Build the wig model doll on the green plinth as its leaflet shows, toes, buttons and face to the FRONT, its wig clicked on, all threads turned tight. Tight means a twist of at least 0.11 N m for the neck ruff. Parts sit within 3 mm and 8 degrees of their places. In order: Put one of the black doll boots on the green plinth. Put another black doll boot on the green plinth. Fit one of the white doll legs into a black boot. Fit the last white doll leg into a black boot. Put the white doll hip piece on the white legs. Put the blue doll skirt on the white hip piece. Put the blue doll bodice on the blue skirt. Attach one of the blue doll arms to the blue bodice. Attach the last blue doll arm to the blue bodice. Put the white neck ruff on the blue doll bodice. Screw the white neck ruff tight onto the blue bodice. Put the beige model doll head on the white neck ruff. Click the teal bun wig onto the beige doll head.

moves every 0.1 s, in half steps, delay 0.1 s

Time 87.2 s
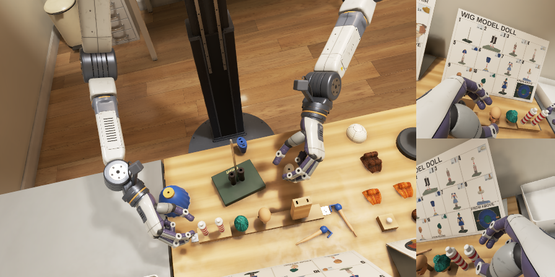C556 R459693317584554498498500400030t515525623i524570625m506571625r490540566l479539559e402642417 L520677344425557466459500591032t515476625i524430625m507430625r490459566l478461559e586634453

hold
hold
R510512500
R520522499
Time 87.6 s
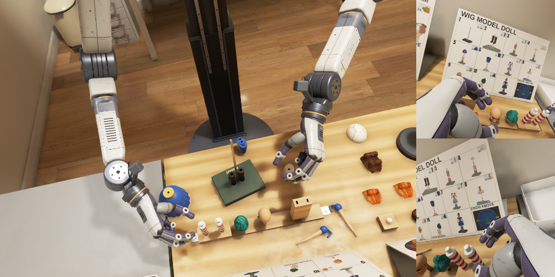C556 R459694317584554498498500400034t515522624i524571625m506571625r490540566l479539560e402642417 L520677343425557466459500591032t515476625i524430625m507430625r490459566l478461559e586634453

R529530499 L500500500
R525528498
R522524500
R518518499
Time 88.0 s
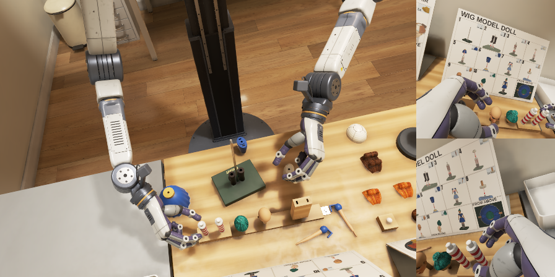C556 R464699316584554498498500400034t515522624i524571625m506571625r490540566l479539560e408644415 L520677343425557466459500591032t515476625i524430625m507430625r490459566l478461559e586634453

R512510500
hold
hold
Rt500505500i500496500m500495500
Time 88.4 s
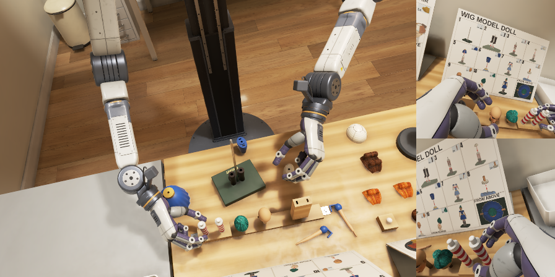C556 R466701316584554498498500400034t515522624i524571625m506571625r490540566l479539560e409644415 L520677343425557466459500591032t515476625i524430625m507430625r490459566l478461559e586634453

hold
Rt500505500i500496500m500495500
Rt500504500i500496500m500495500
Rt500503500i500496500m500495500
